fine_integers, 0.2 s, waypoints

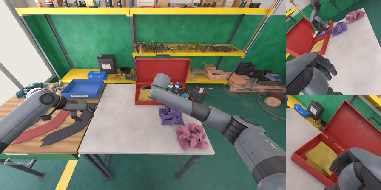R 673 -71 966, 1 0 -100, 100 1 1, 35, tips 16 21 123, 26 73 124, 6 73 124, -13 40 67. L 490 321 971, 0 1 -100, -52 86 1, 40, tips 17 -19 123, 26 -75 124, 6 -75 125, -13 -40 66. Base. Head 0 42. Camera 134 1 1462, 74 0 -67, 0 -100 0
67302,-7138,96649,22035,22300,96,3550,1650,2074,12333,2588,7262,12427,560,7285,12426,-1309,4001,6657,48987,32134,97107,8449,-30235,-134,3980,1691,-1879,12332,2613,-7527,12432,560,-7491,12450,-1311,-4027,6636,0,0,0,13,7340

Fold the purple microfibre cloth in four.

64495,-13458,96775,22351,22146,-76,3586,1657,2043,12335,2542,7277,12424,560,7196,12422,-1331,4022,6613,50075,20126,96507,7809,-30494,-97,4018,1699,-1845,12333,2657,-7536,12430,560,-7504,12447,-1325,-4062,6631,-100,0,-2,-7,7337
